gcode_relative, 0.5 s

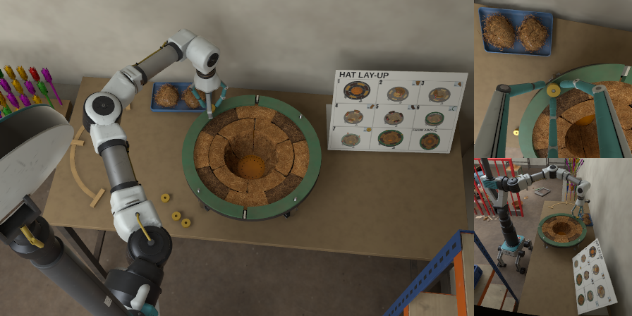R 110 -812 139, 0 0 -100, -99 16 0, 37, tips 0 -25 200, 22 12 199, -22 13 199. Base. Camera -336 156 1748, 17 -44 -88, -95 -31 -2

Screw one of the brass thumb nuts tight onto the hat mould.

G91 G1 X-0.6 Y0.0 Z0.2 A0.2 B0.5 C61.4 S37.3
